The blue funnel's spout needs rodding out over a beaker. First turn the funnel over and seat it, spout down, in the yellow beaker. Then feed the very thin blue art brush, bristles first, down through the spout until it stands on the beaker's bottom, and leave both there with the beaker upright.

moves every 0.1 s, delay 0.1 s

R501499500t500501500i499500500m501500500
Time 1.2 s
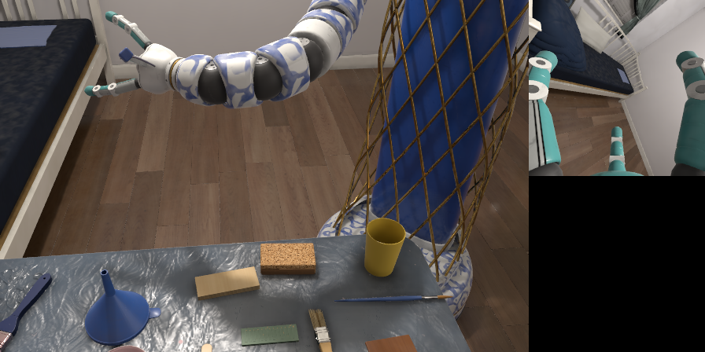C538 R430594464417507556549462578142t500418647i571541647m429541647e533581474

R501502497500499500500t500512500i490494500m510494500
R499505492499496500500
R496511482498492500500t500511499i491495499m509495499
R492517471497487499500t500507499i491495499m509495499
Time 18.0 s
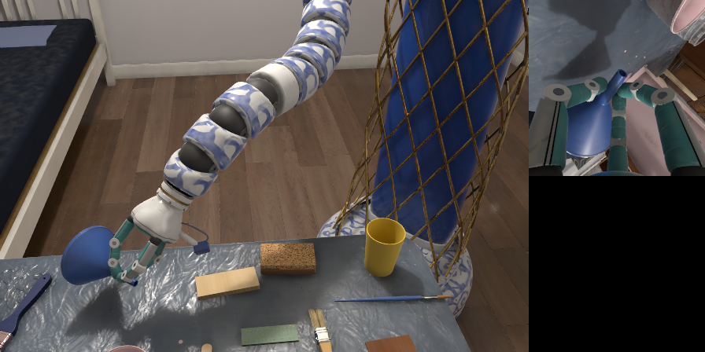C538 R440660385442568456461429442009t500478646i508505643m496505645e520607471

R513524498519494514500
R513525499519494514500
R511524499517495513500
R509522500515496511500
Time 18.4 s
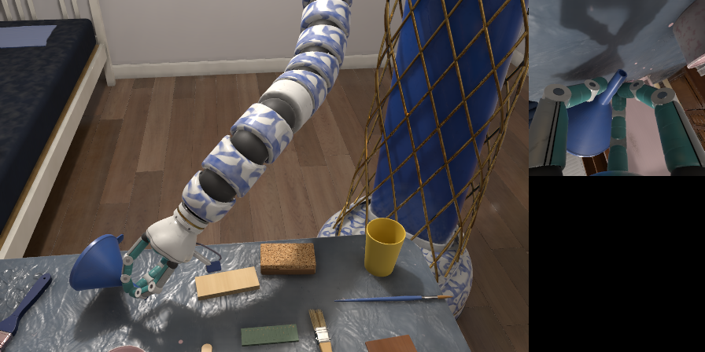C538 R443668385434567466476438425009t500478646i508505643m496505645e523610466

R507519499510497507500
R503515500506499504500
R502513501
R502511502
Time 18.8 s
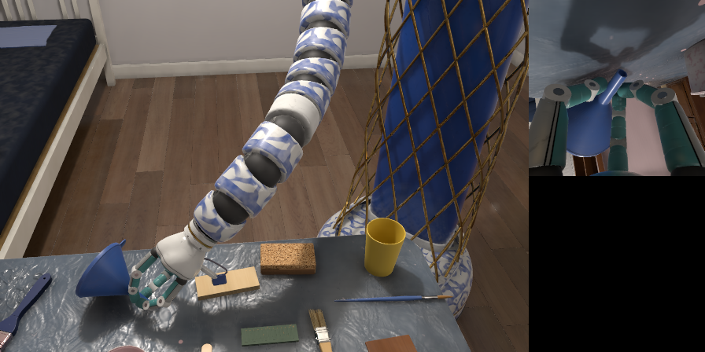C538 R445674385430565471481444419009t500478646i508505643m496505645e523611463

R502508501
R502504500
Rt500518491m515485487
hold
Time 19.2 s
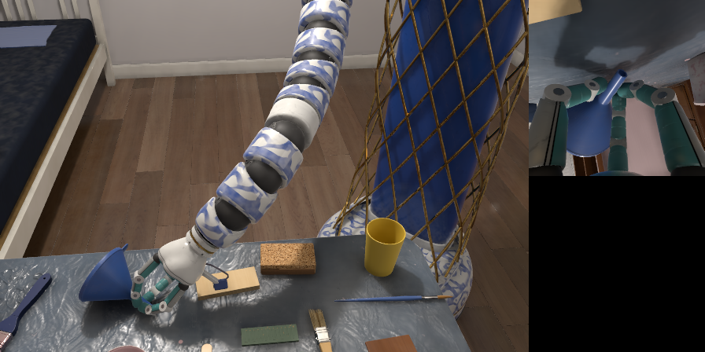C538 R445677385430566471481444419009t500478646i508505643m496505645e523611463

hold
hold
hold
R500499500
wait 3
Rt500510496i492495495m509491494
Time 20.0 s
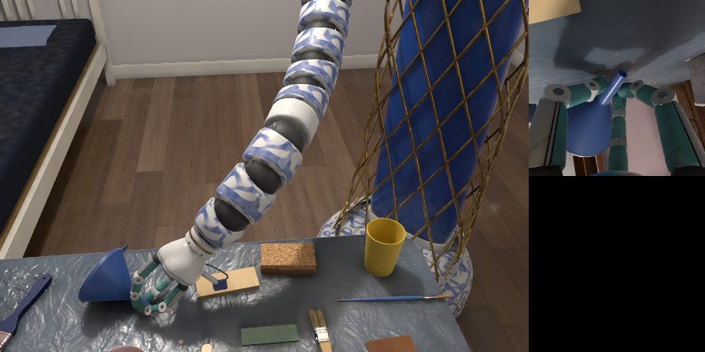C538 R445677385430566471481444419009t500478646i508505643m496506646e522611463

Rt500501500i499499500m501499500
Rt500498500i502501500m498501500
Rt500496500i503502500m497502500
Rt500492499i510506500m487506499
Rt500477499i522512502m469515499
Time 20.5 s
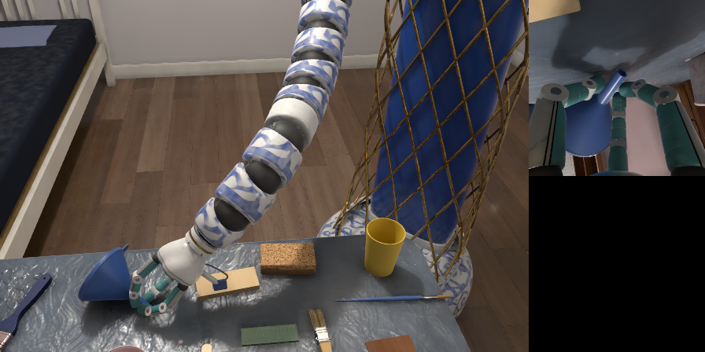C538 R445677385430566471481444419018t500473646i511507644m492508646e522611463

Rt500481500i522512503m472513500
Rt500487501i517509502m481509501
Rt500490502i509505501
Rt500489501
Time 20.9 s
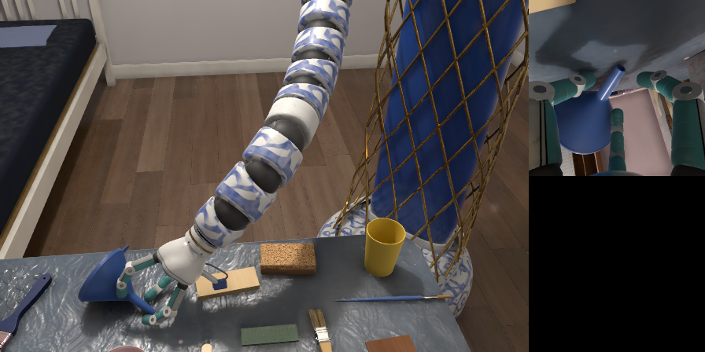C538 R445676385430565471481444419060t500463645i533519646m466520647e522611462

Rt500488502m499500500
Rt500487502
R501501502t500486502i501500500
R502499503t500485502
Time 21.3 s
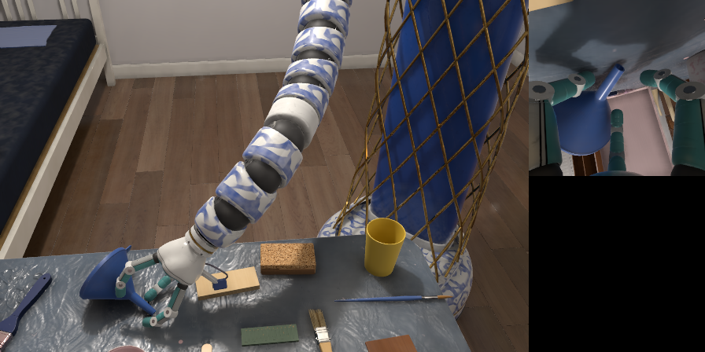C538 R445676384430565471481444419063t500462645i534520647m465520647e522611462

R505495504500500500500t500484502
R509490505t500485502
R513485505t500488501
R515479507
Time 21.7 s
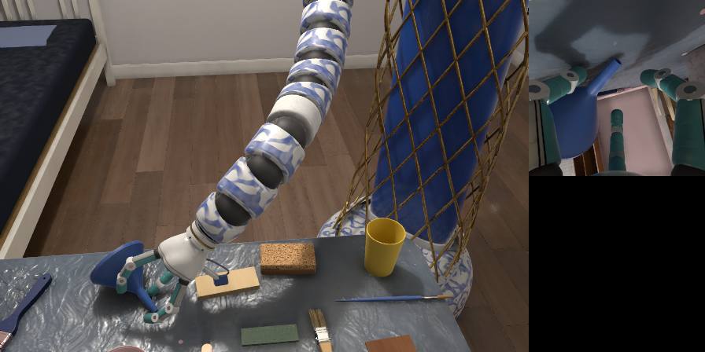C538 R447673386430566471482444419073t500447647i535520647m465520647e526612464

R513471508501498500500t500505500e520495509
R511466509501495500500t500512500e521490509
R507465511502491499500t500513499
R501464513503488498500
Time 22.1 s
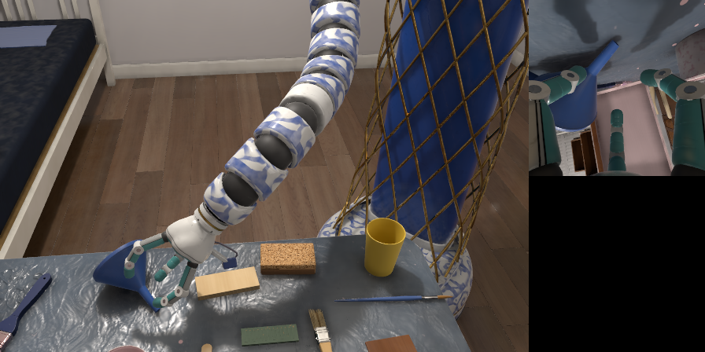C538 R450664388433567468485446418067t500456647i535520647m465520647e533610467

R496464514503484498500
R492466516503482498500
R490469516503480498500
R489473517503480498500
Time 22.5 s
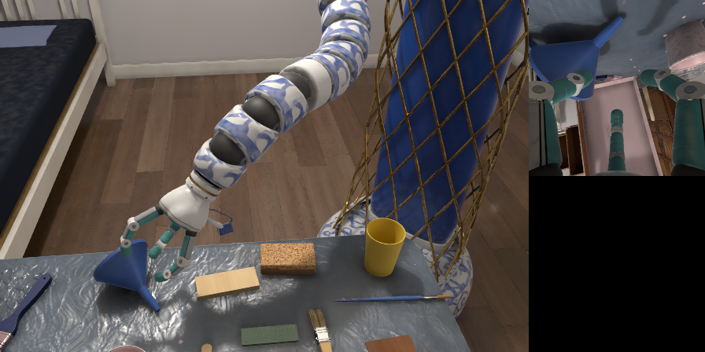C538 R449653393442570459500449414065t500459646i535520647m465520647e535603472

R488476517502479498500
R489480516502479499500
R490485516501479499500
R489488515501479500500
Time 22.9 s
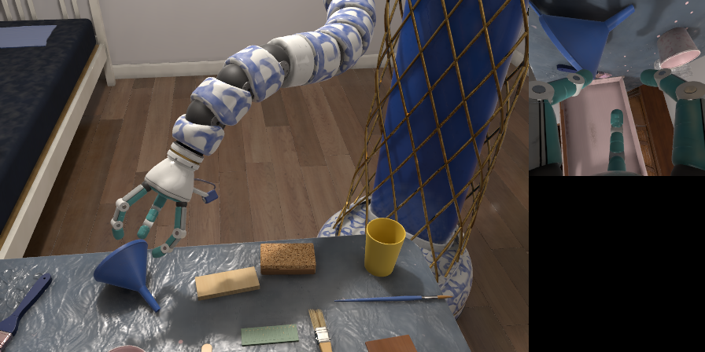C538 R446647398454572448519451415065t500459646i535520647m465520647e530595476

R490491515500479500500
R491496516500478500500
R491500516500478500500
R490503516499478501500
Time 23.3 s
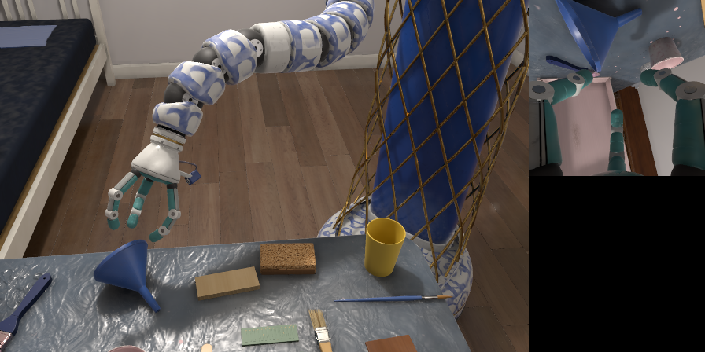C538 R442645403467572439539451422065t500459646i535520647m465520647e522593481

R491507515499479501500
R492509514498480501500
R493509512498483501500
R496508510498487500500
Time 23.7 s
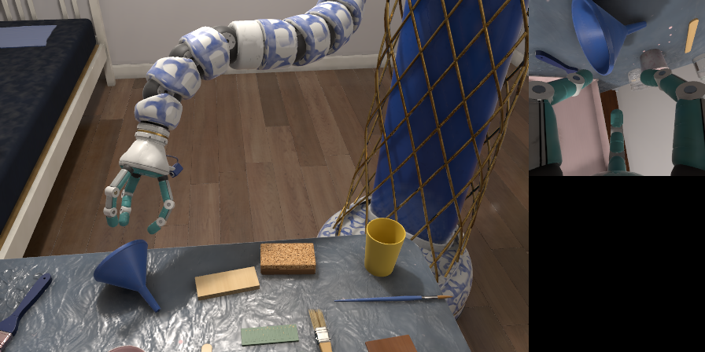C538 R439648408481571432556451433065t500459646i535520647m465520647e512596487

R497506507499492500500
Re488531507
R500501502500498500500
hold
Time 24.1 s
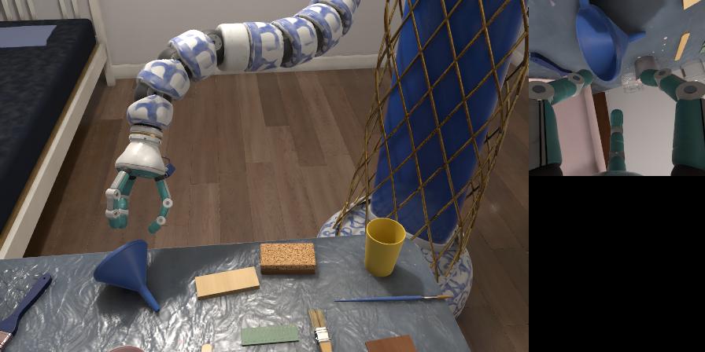C538 R439651410486570430560450437065t500459646i535520647m465520647e508600490

R499491498
hold
R502498499
hold
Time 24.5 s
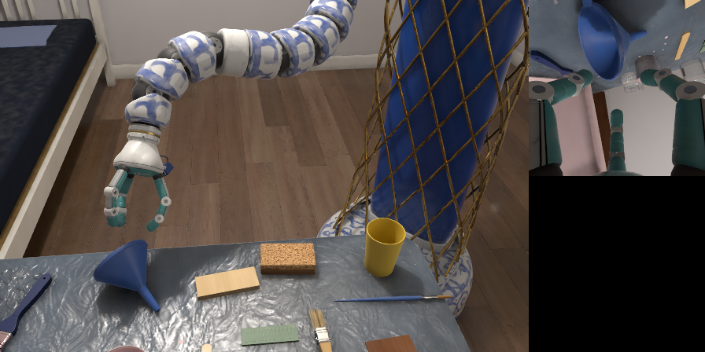C538 R438649409486570430560450438065t500459646i535520647m465520647e507604490

Rt500504500i496498500m504498500
R502501498t500505500
R502503496i496498500m504497500
R502508491t500505500i496498500m504497500
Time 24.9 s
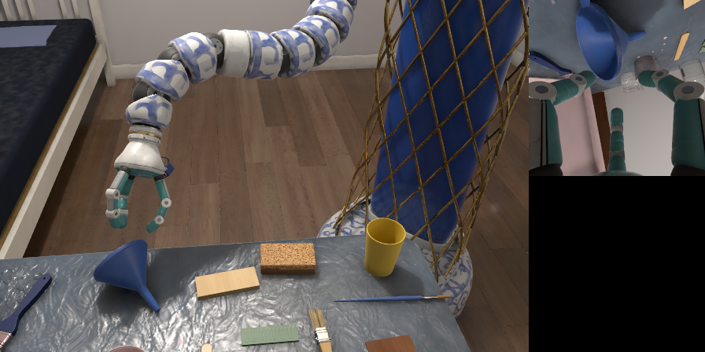C538 R439650409486570430561450438057t500463646i532518647m468518647e507604490

R502512487t500505500i496497500m504497500
R501515484499501500500i496497500m504498500
R501517483t500505500i496497500m504498500
R500517483t500505500i496498500m504498500
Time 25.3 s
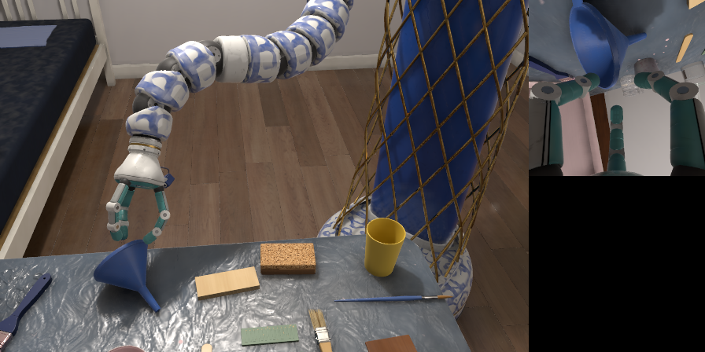C538 R439655404486570430560450438047t500469646i527515647m473516647e505606490

R498513484i496498500m504498500
R499510488t500504500i495498500m504498500
R500507492500500500500t500504500i496498500m504498500
R500503496t500504500i496498500m504498500
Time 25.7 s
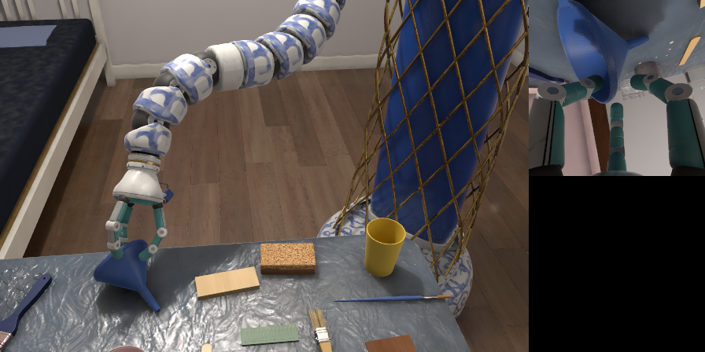C538 R438659399486570430560449438036t500474646i522513647m477513647e501606490

Rt500504500i496497500m504498500
Rt500504500i496497500m504498500
Rt500504500i496497500m504497500
Rt500504500i495498500m504497500
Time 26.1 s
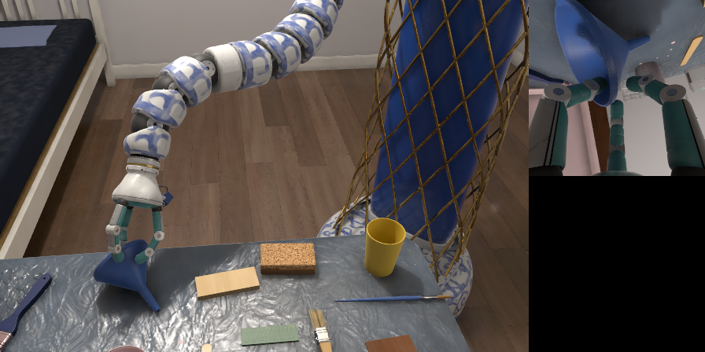C538 R438660399486570430560449438026t500479646i518510647m482511647e500606490

Rt500504500i495498500m504497500
R501499500t500504500i495498500m505498500
Rt500504500i495497500m505498500
Rt500504500i495497500m505498500
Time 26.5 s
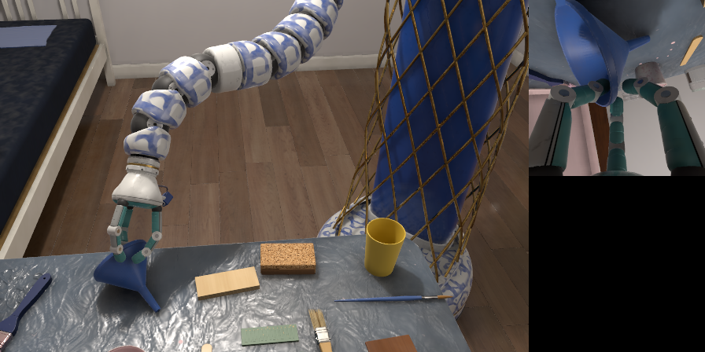C538 R438660399486570430560449438015t500484646i513508647m487508647e500606490

Rt500504500i495497500m505497500
Rt500504500i495497500m505497500
Rt500505500i495497500m505497500
Rt500501500i495497499m505497499
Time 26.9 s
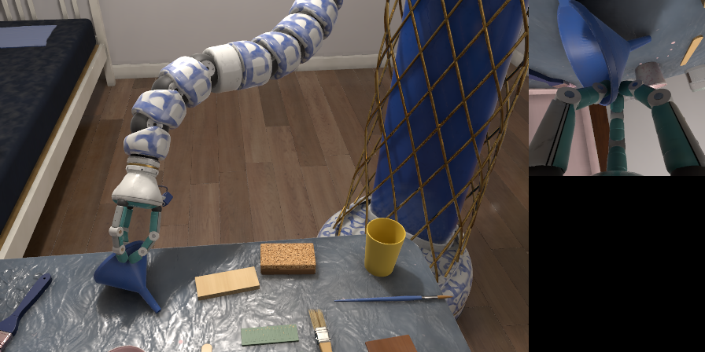C538 R438660399486570430560449438005t500488647i508505648m492505647e500606490

Rt500502499i496497498m503498498
Rt500508495i489493492m510494493
Rt500515492i483489487m517490488
Rt500517491i480488485m519489486
Rt500515491
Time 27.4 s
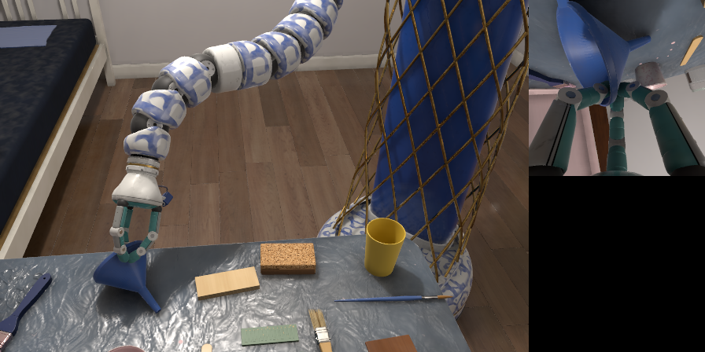C538 R438660399486570430560449438000t500490646i505503646m494504646e500606490

Rt500515492
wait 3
R502499500
hold
hold
R501497500
R501491500e498492500
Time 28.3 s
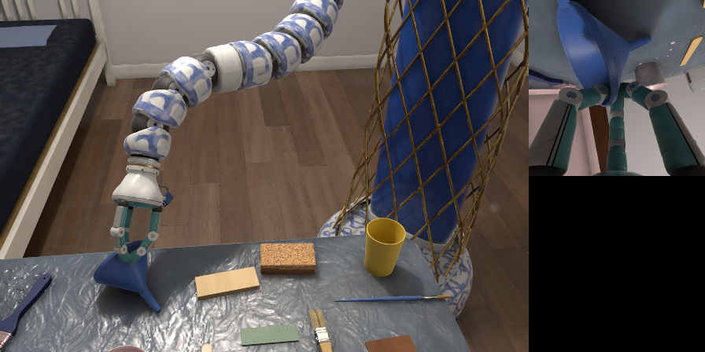C538 R438660399486570430560449438000t500490646i505504646m494504646e500606490

R501482500e498483500
R502472500
R502472500e500477498
R502471499
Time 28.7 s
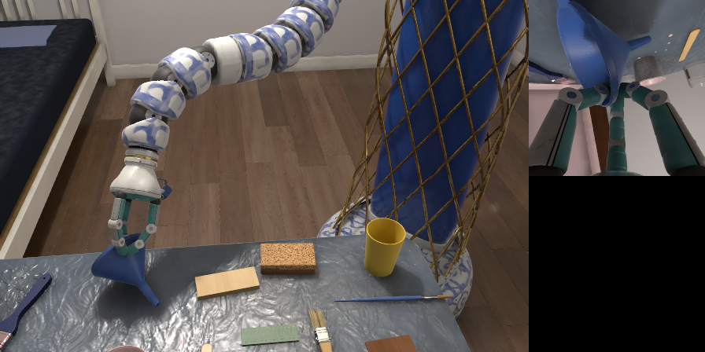C538 R439653399486570430560449438000t500490646i505504646m494504646e501601490

Re495477502
Re495485503
R500496500e496493502
R500489501e496484503
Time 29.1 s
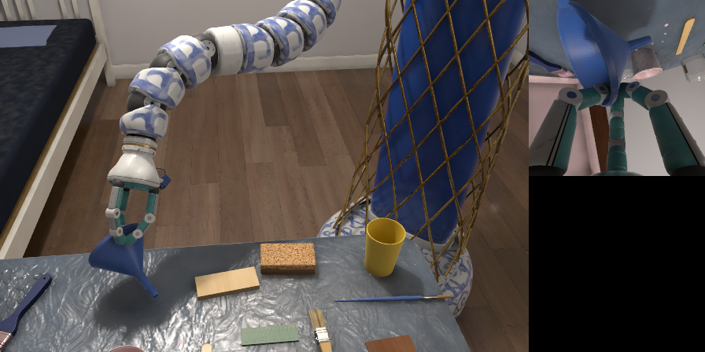C538 R438649398486570430560449438000t500490646i505504646m494504646e501597489

R501485501
R501487501e496483502
R502494500
hold
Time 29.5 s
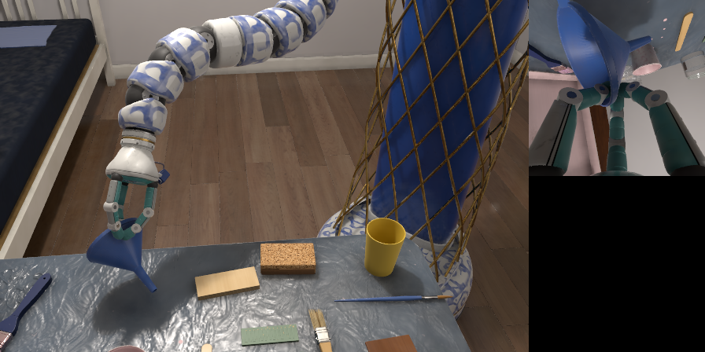C538 R438645399486570430560449438000t500490646i505504646m494504646e500592490

hold
hold
hold
R507495498500498501500
R514491495500496504500
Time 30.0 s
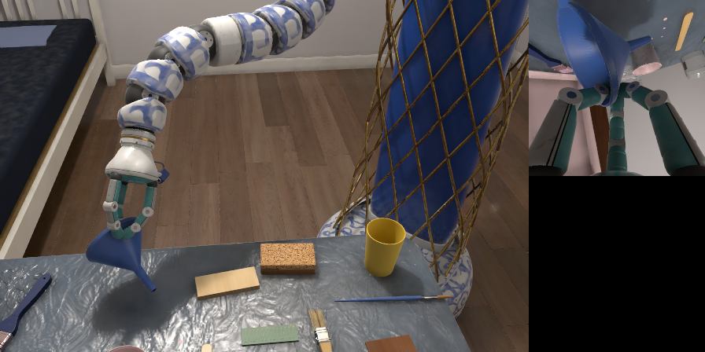C538 R438645399486570430560449438000t500490646i505504646m494504646e500592490

R526484491501493508500
R537478487502490512500
R547472485502488515500
R555470484502486517500
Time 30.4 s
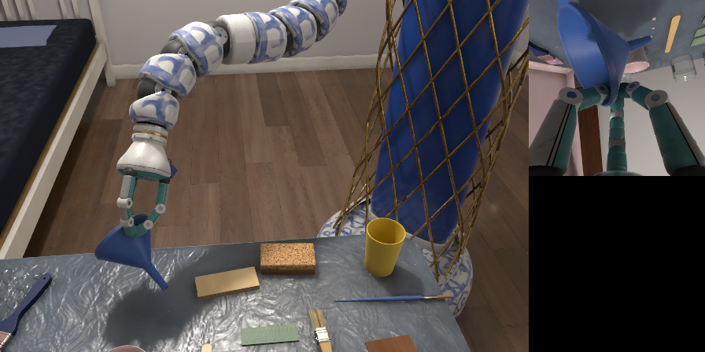C538 R449639395486569429571458444000t500490646i505504646m494504646e512591485

R560469486502485518500
R564472488503484519500e566491485
R566475491503484519500
R566476494503484519500
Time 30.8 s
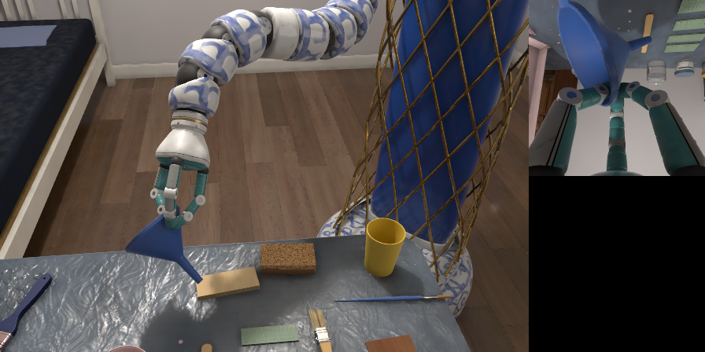C538 R468630391484568429587475457000t500490646i505504646m494504646e533588480

R567479497503485519500
R566482500503485518500
R565485503503486518500e564496505
R564488505503486518500e562495508
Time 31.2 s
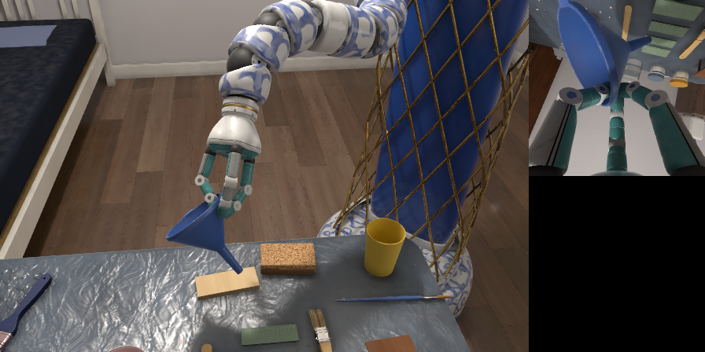C538 R489624390483568428596495473000t500490646i505504646m494504646e554588480

R563489508503486517500e560496512
R563492510503487517500
R562494513503487517500
R562496515503487516500
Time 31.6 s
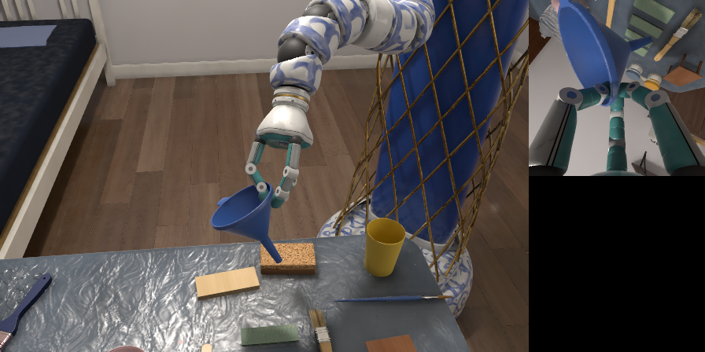C538 R509621393481567428598514488000t500490646i505504646m494504646e573588484

R562497517503487516500e551508530
R562498519503488516500e549508532
R562500520503488516500e548509536
R562501522503488516500e544512540
